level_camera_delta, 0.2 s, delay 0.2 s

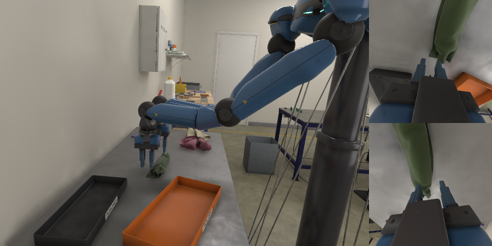R -103 406 1065, 0 100 0, -100 0 8, 46. L -133 408 892, 0 100 0, 100 0 -8, 26. Base. Camera 469, 1 24 97, 100 -5 0

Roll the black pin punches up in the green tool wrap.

R513507455499500501533 L499499490 B500500500
